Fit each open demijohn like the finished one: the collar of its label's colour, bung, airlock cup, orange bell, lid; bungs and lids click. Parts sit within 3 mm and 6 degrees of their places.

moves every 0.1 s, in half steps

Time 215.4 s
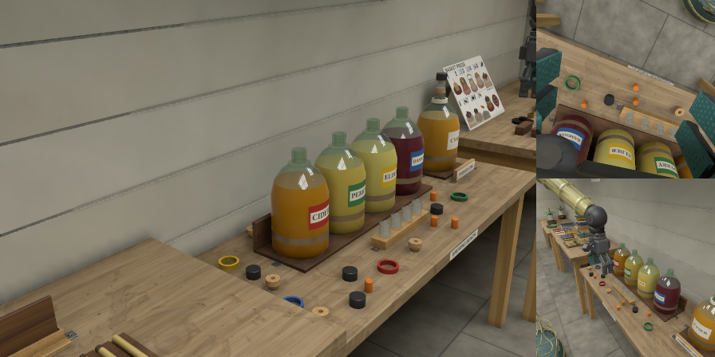C521 R680583616500600500440500420112e654473511

hold
Re514492501
Re534482502
Re549476503
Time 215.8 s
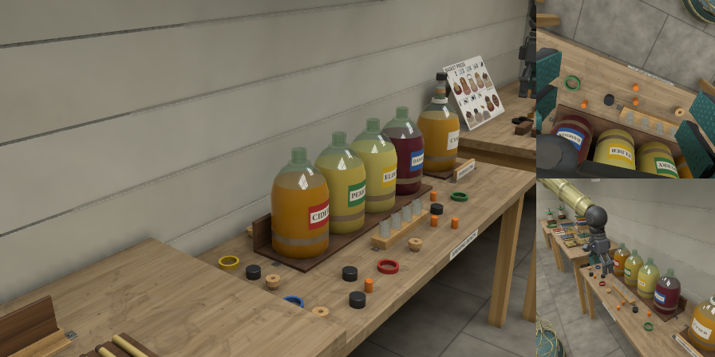C521 R680584616500600500440500420112e658471511

R501498498e547478501
Re526488500
hold
hold
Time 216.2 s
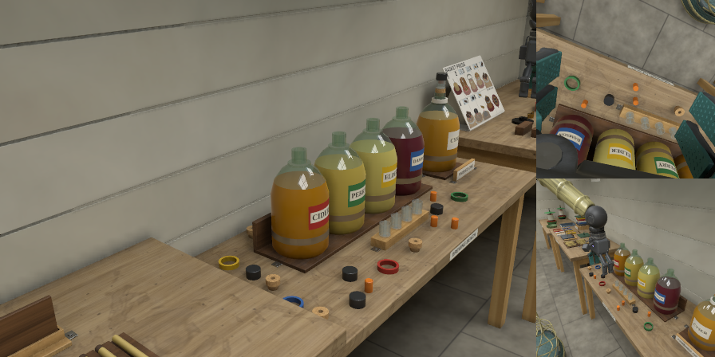C521 R680583615500600499440500420112e664468511

hold
hold
B504500500
B515500500
B529500500
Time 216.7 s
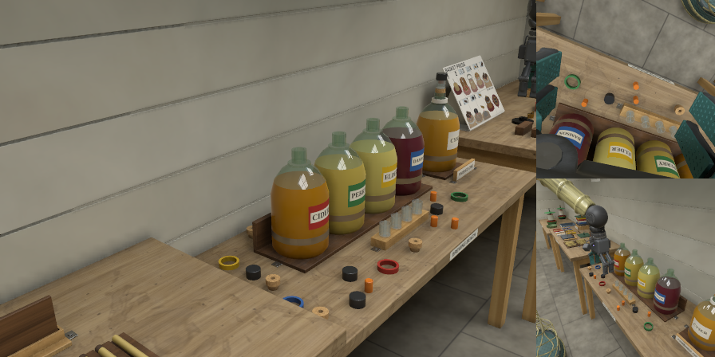C521 R678583617500600500440500420112e662468513

B541500500
B551500500
B558500500
B559500500
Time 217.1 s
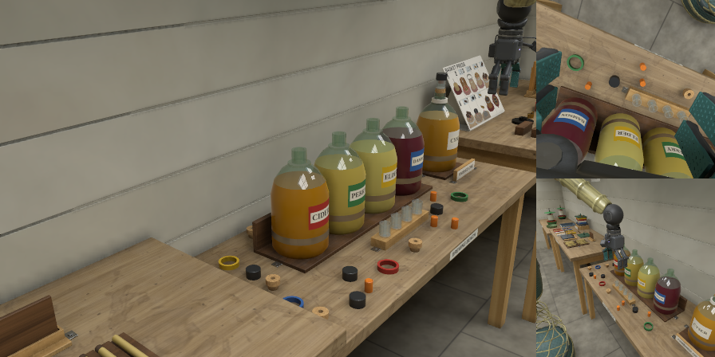C521 R661583630500600500440500420112e645468526

B556500500
B552500500
B541500500
B528500500
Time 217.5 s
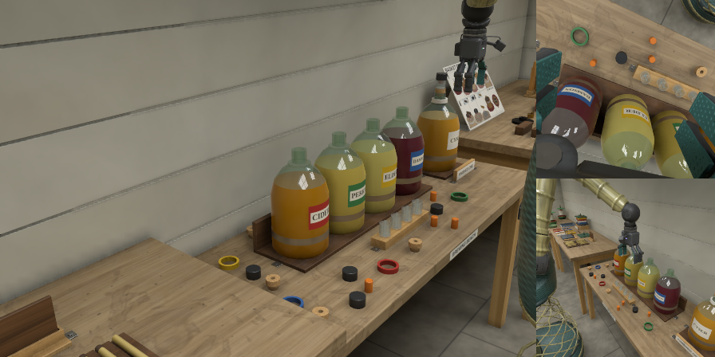C521 R643584643500600499440500420112e627468539

B514500500
hold
hold
hold
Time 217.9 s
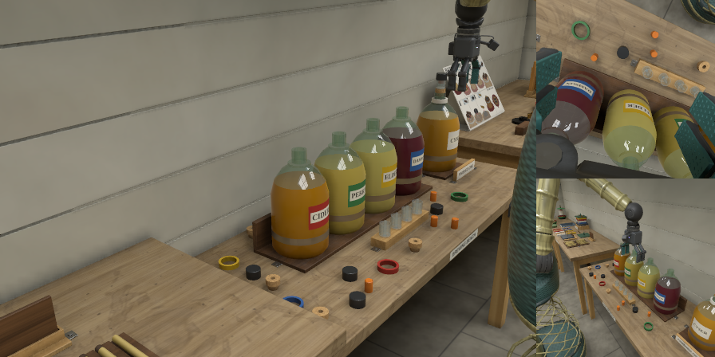C521 R641583645500600500440500420112e624468541

hold
hold
hold
hold
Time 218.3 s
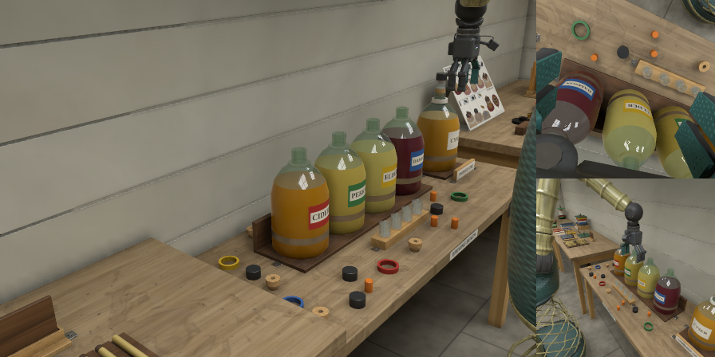C521 R641583645500600499440500420112e624468541

hold
R505488509
R514480521
R523498538500502500500
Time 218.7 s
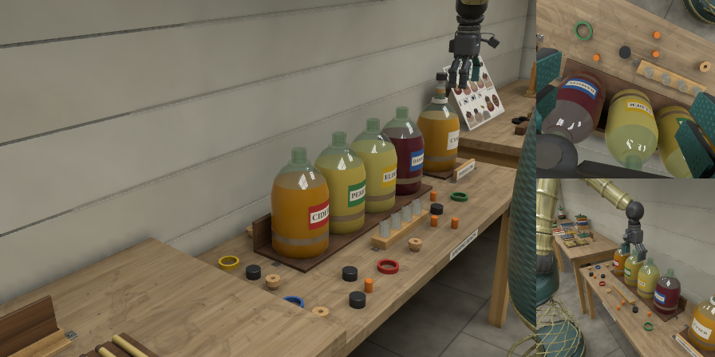C521 R642581647500600500440500420112e626468542

R531528555500502500464
R534560560500502500500e511514587
R534580554500504500500e505522591
R528590545e507526592
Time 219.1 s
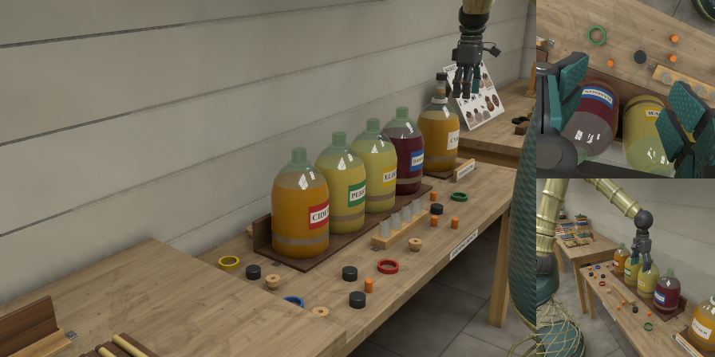C521 R649592659500600499438499421075e628471560

R522594540503504500500e509526589
R520598536503504500500e509530589
R520602533e509534589
R518602529503504500500e512538585
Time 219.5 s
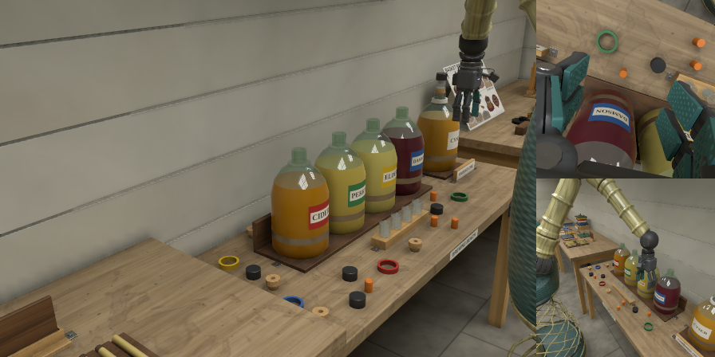C521 R654614667500600499436499423076e631477580

R516600525e513542581
R513602523500504500500
R511604521500504500500
R511604519503504500500
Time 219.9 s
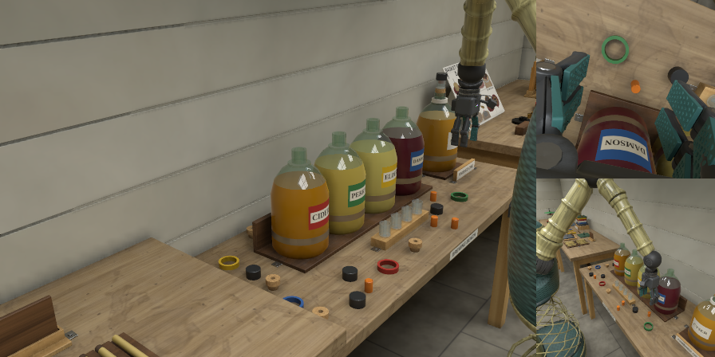C521 R657636673500600499434499425076e634488598

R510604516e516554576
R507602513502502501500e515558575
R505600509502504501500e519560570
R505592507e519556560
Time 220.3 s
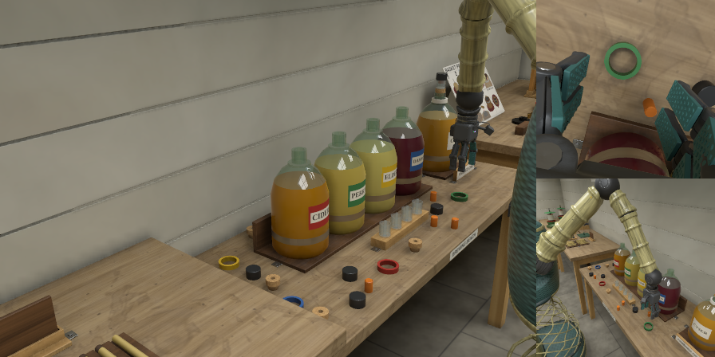C521 R659659676500600499432500426076e637500614

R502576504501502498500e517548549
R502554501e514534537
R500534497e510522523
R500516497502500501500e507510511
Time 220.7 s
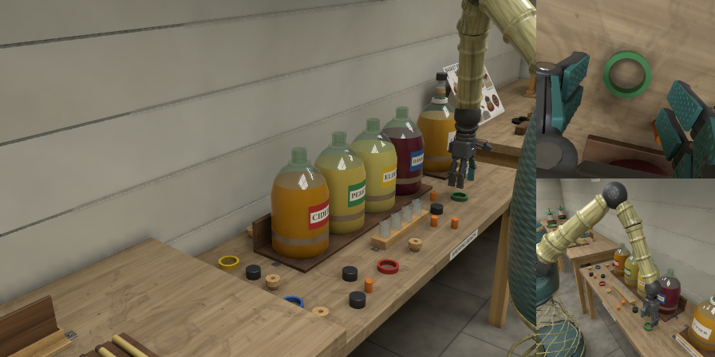C521 R660672677501600500432500427076e640509623

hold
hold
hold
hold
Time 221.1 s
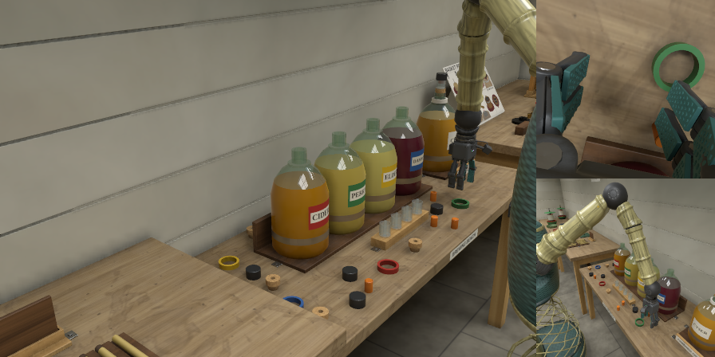C521 R659673677500600500432500427076e640509623

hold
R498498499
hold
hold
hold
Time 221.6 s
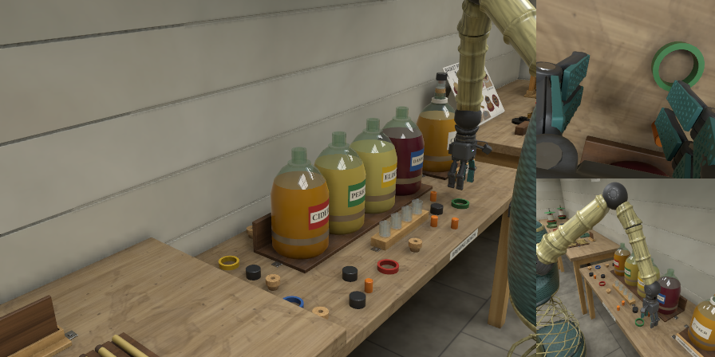C521 R659673677500600500432500427076e640509623

R498486493
R495476483
R488482463
R484498446
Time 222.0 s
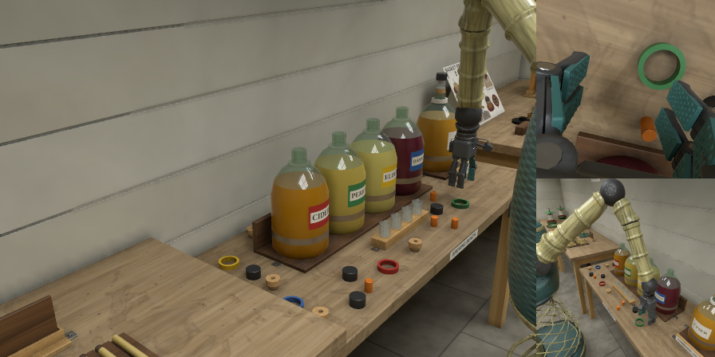C521 R658670671500600500432500427076e640505620

R482514445
R484524452
R489526466
R495520483
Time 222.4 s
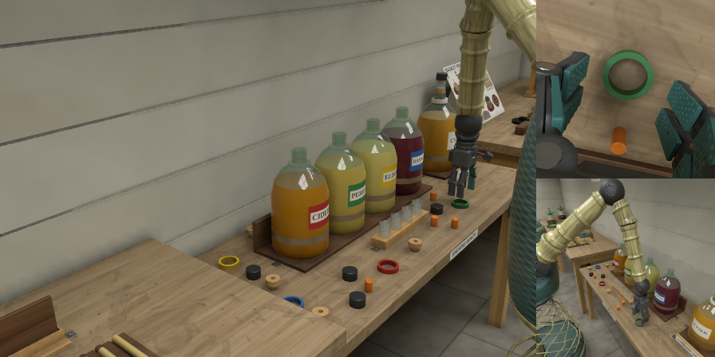C521 R655674662501600500432501427076e641504620

R498512493
hold
hold
hold
R501512498
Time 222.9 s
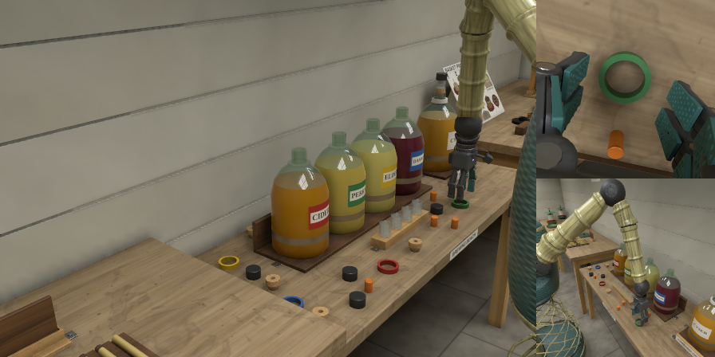C521 R655675662500600500432500427076e641505621

R500526500
R502532501
R502530501
R500524497e502520517
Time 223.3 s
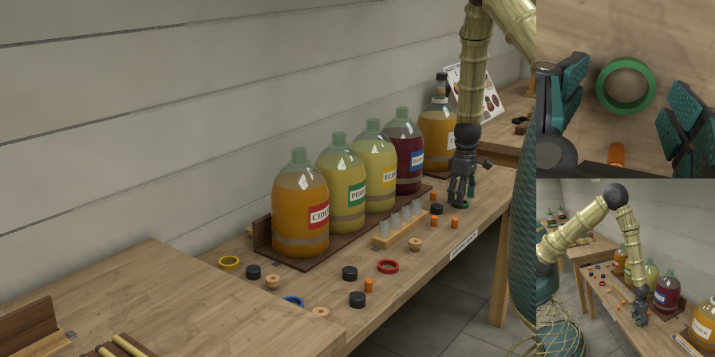C521 R655682662500600500432500427076e643510625

R498518499
R500510500
R500502500
hold
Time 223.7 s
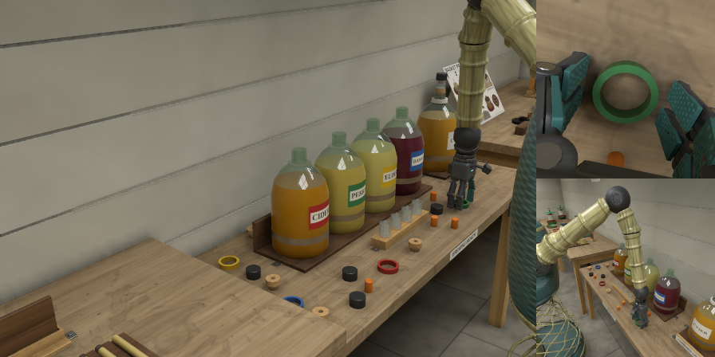C521 R655685662500600500432500427076e643512627

R498498499500500500472
hold
hold
hold
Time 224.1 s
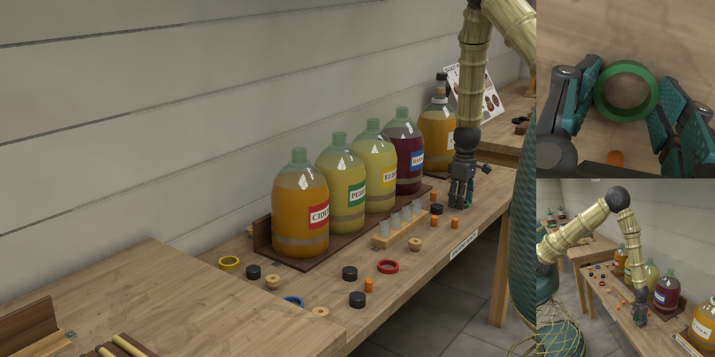C521 R655684662500600500432500427056e643512627

hold
hold
hold
R501498498500500500490
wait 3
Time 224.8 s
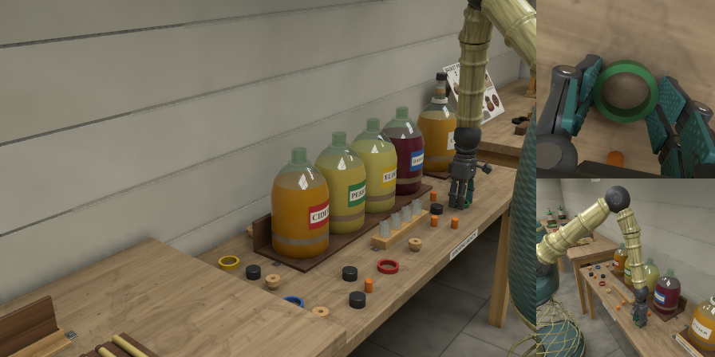C521 R655684662500600500432500427056e643512627

hold
hold
hold
hold
R498482499
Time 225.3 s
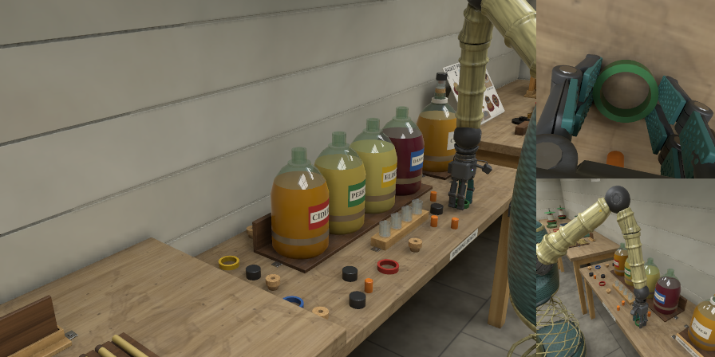C521 R655684662500600500432500427055e643512627

R494464498
R481442488
R466426478
R453416473
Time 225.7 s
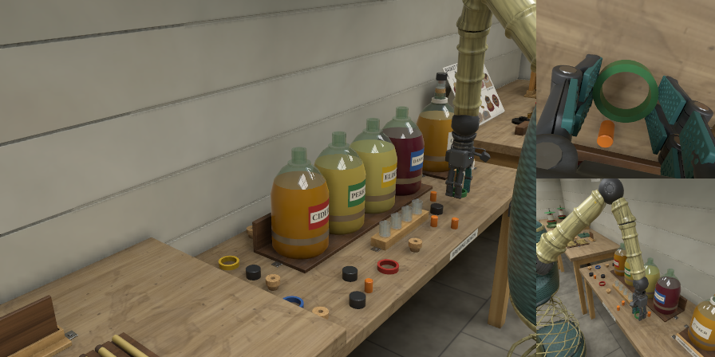C521 R651673660500600500432500427055e638503618

R444410471e433442407
R438410469e429446399
R433410468e432450396
R431416469e439458396
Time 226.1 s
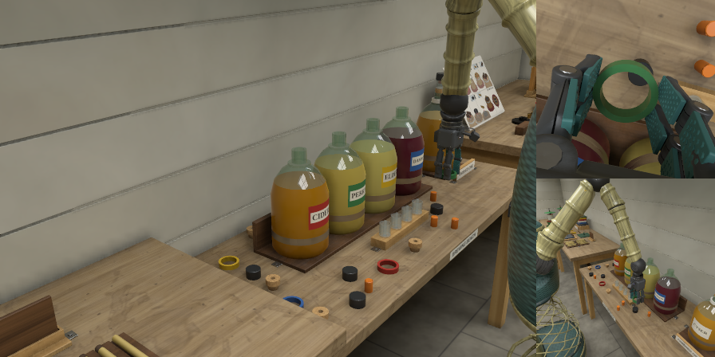C521 R636651653501600501432501427055e624491596

R427416470e443464394
R425420469e446470394
R421422471e452476396
R418424471e456482400
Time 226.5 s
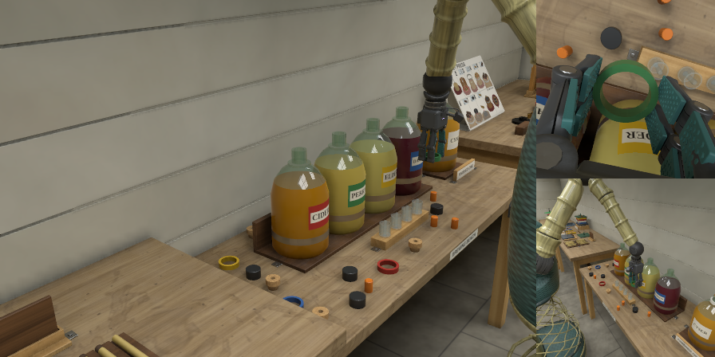C521 R622636647501600500432501427055e612484573

R415426472e460486402
R414430473e463492408
R411432474e468496414
R409436474e489490430
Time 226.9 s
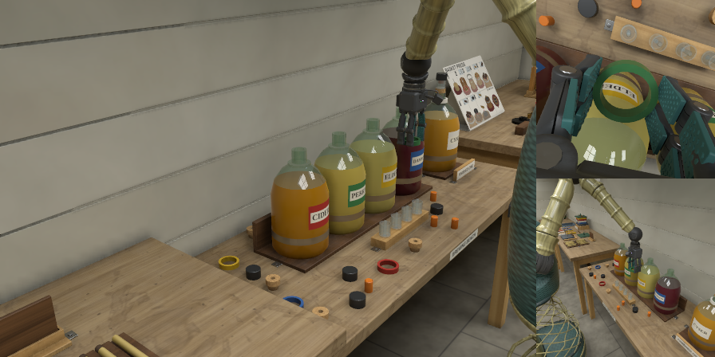C521 R601618640501600501431501427055e603482551

R409440474e519476456
R404442476e531474471
R403446478e528480481
R399452479e521486489
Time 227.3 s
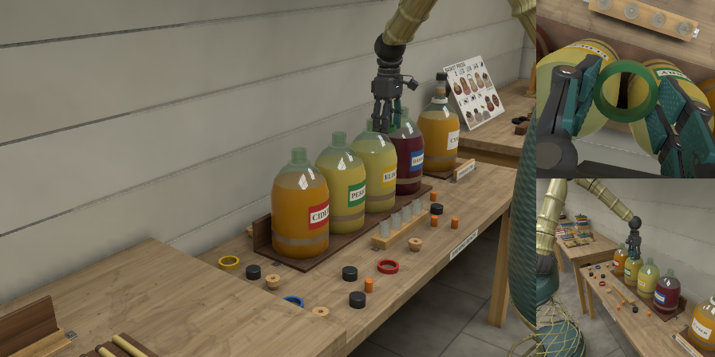C521 R580606635501600500431501427055e607478542

R396454480e515490497
R395460481e512494507
R394468483e498502509
R400478485e494506518
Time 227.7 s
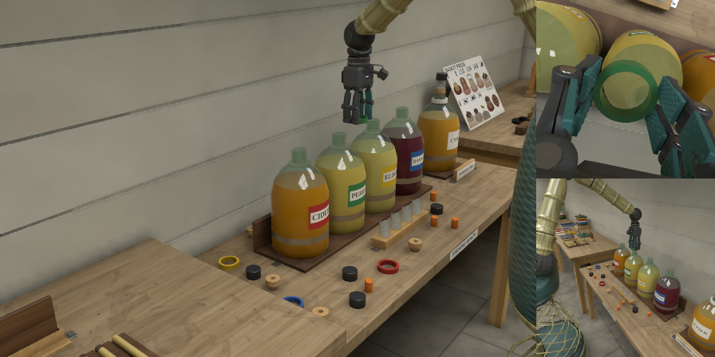C521 R557598631501600500432501427055e608477542

R413488488e490508520
R438498495e486512515
R461504498e487512507
R483506499e492506504
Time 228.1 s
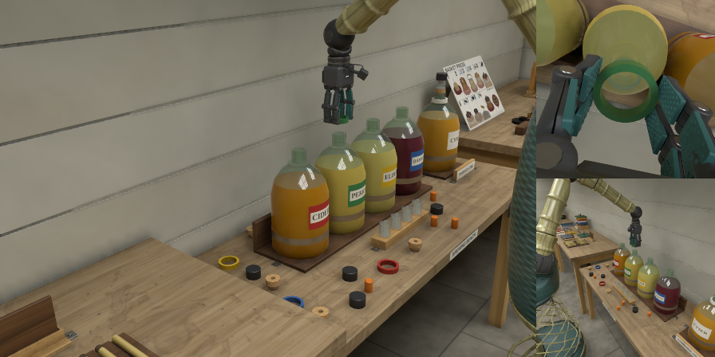C521 R545598630501600500432501427055e605480545

R496502499e497500500
Re500498500
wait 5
R500500500
hold
hold
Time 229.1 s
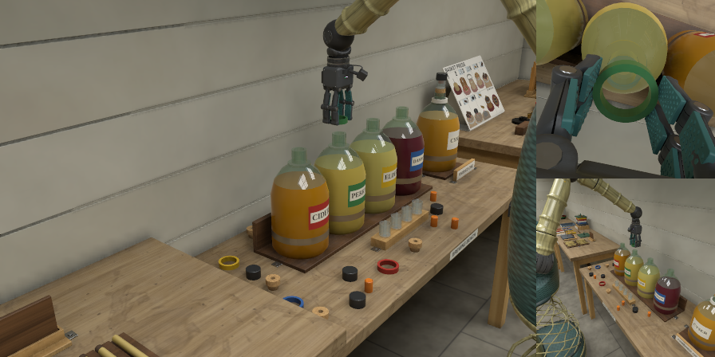C521 R545598630501600500432501427055e604480545

hold
R504520501
R509538502
R506542502
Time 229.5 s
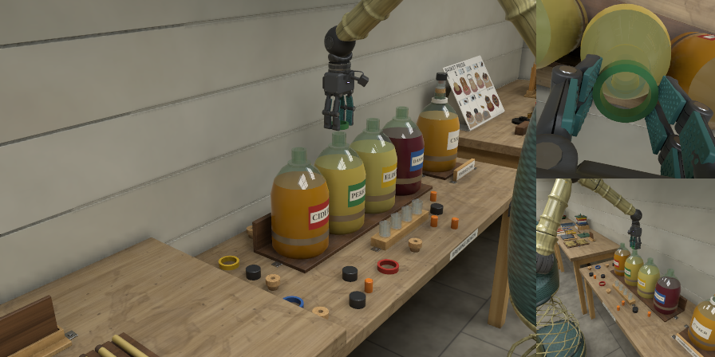C521 R546604631501600500432501427055e603481547

R503532500
R501524498
R501516498
R500510500
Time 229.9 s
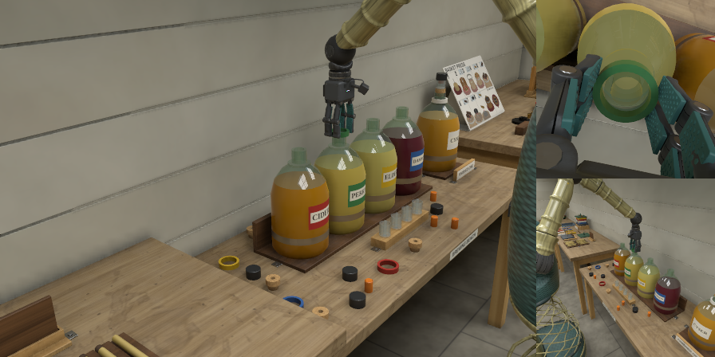C521 R546609630501600500432501427055e602482549

hold
hold
hold
hold
R498516499
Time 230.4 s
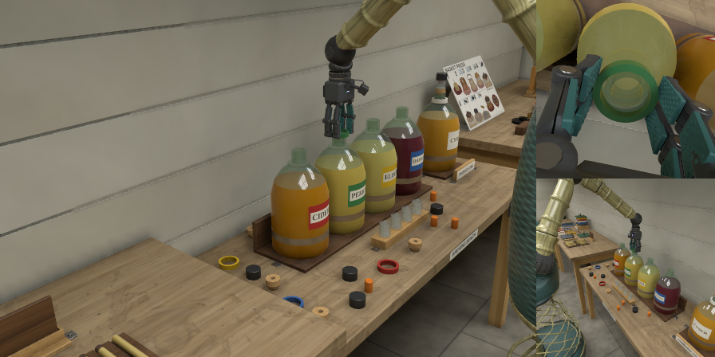C521 R546609631501600500432501427055e602482549

R498532499
R500538500e487514510
R500530500499500502514e489512507
R501516498e495506503
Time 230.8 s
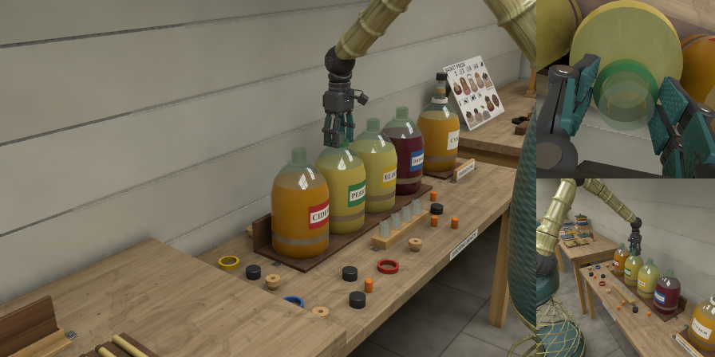C521 R546616630500600500432500427067e599485551

Re499500502
hold
hold
hold
R500480500
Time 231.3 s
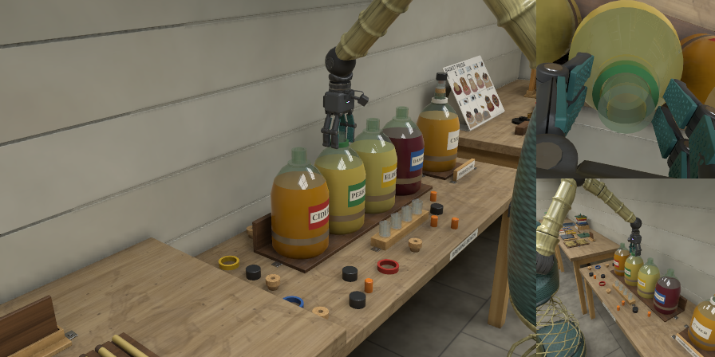C521 R546616630500600500432500427070e599485551

R500460500
R500450497
R495452493
R475452486e522484492
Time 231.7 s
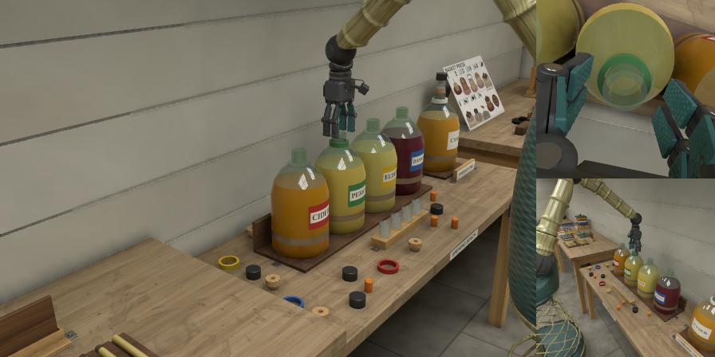C521 R546607630500600500432500427070e602482548

R455454473e516488492
R437456461e507492491
R420460450500500500507e502496494
R412468444e501502506
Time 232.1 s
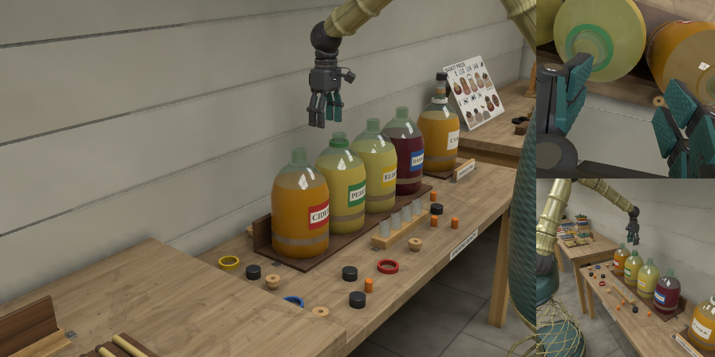C521 R533597622500600500432500427070e604480546

R410480443e489510504
R411492445e481514511
R408502443e478518521
R409514444e471526521
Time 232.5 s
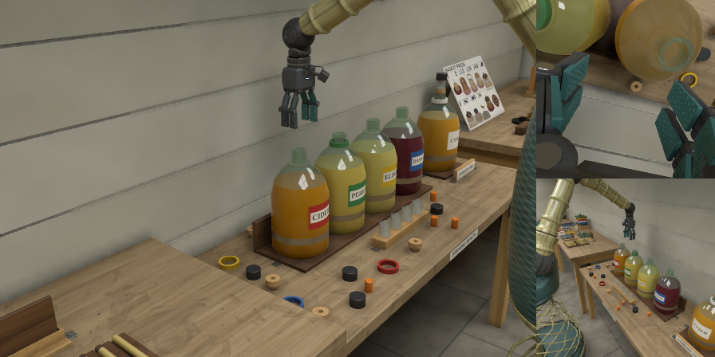C521 R513595610501600500432501427077e601483548

R411524445e464534520
R414534445e460538519
R415544446e456542524
R420554450e453548521
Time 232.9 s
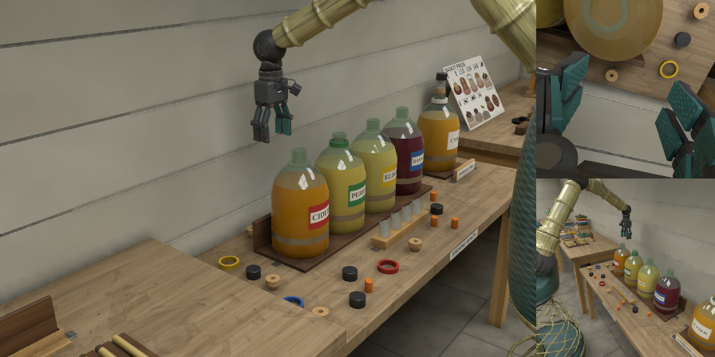C521 R494602598501600500432501427077e592492552

R425562454e453554524
R431570456e453558524
R437576461e453560527
R443582463e453564524
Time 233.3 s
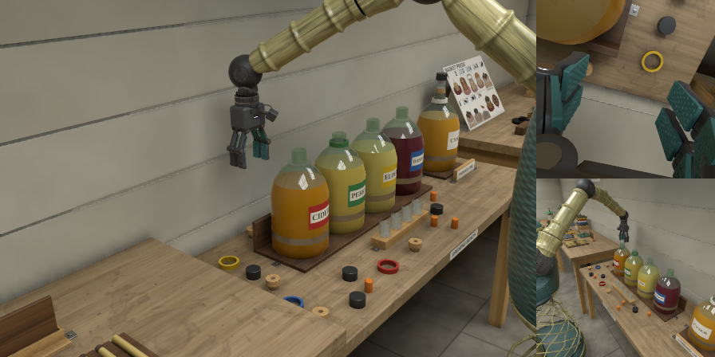C521 R479617588501600500432501427077e581504557

R447588466e452568516
R454594471e454572523
R459598475e457572519
R466602478e457572512
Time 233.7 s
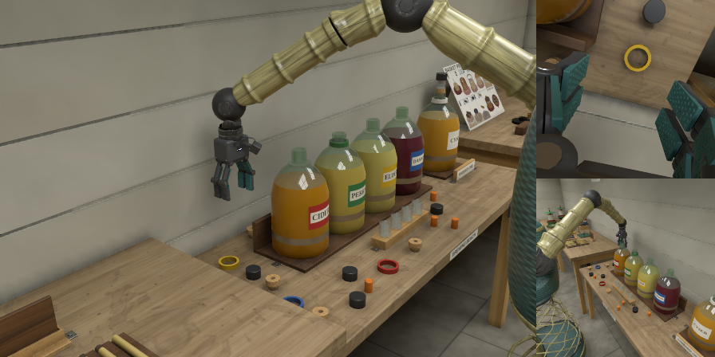C521 R468636582501600500432501427077e570520561

R472604481e464574520
R478604486e467576523
R485606490
R489594494
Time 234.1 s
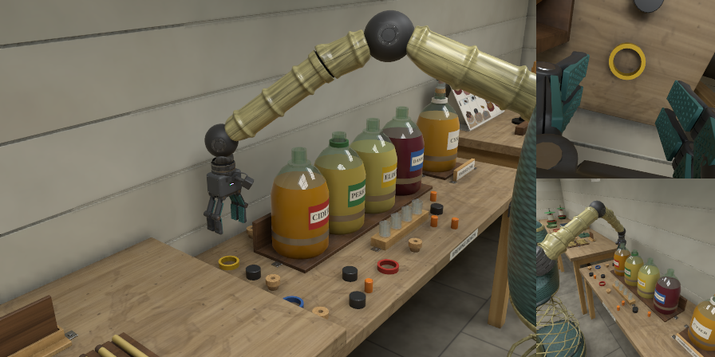C521 R463659578501600500432500427077e563537564

R494578495
R498556499
R500538500
R500518500
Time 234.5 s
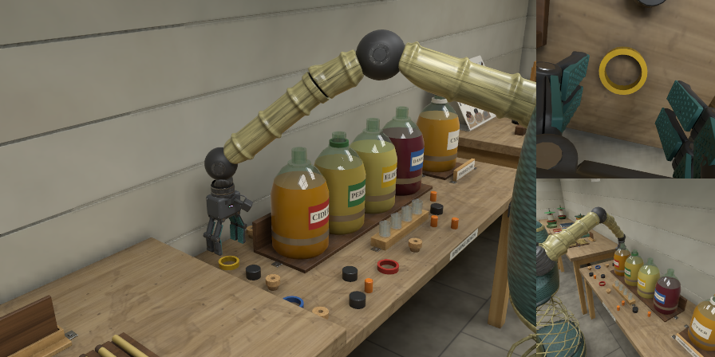C521 R461672578500600500432500427077e559546564

hold
hold
hold
R503516502
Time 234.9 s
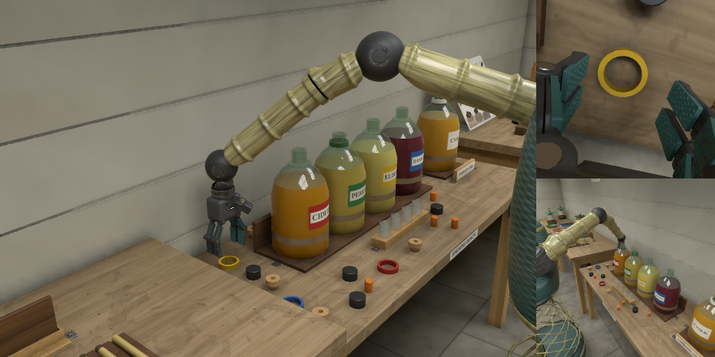C521 R462673578500600500432500427077e559546564

R506534502
R504546501
R502542501e495532516
R503536500e499530524
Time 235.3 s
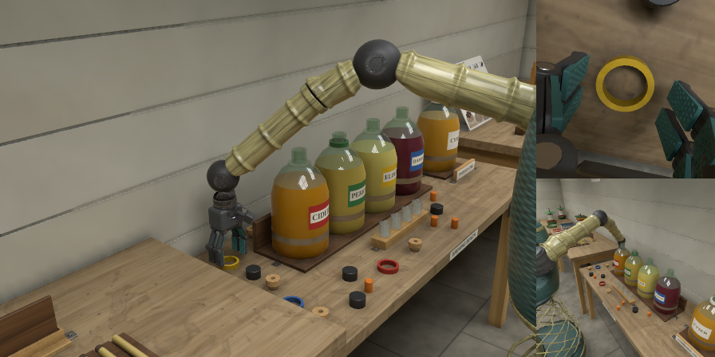C521 R462681578500600500432500427077e558552566

R502524501e500522520
R500514500
hold
hold
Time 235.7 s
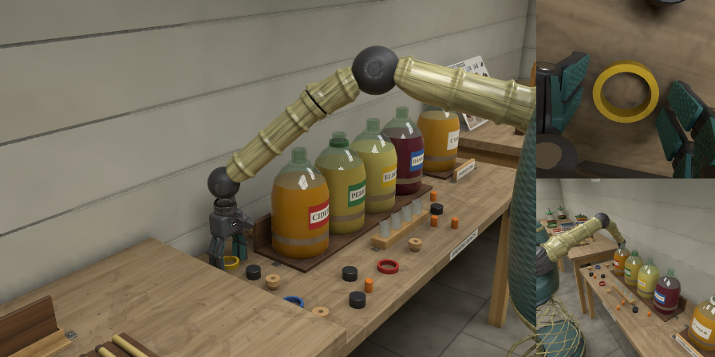C521 R462685578500600500432500427077e558555568

R501498498500502500472
hold
R500500500500500500500
hold
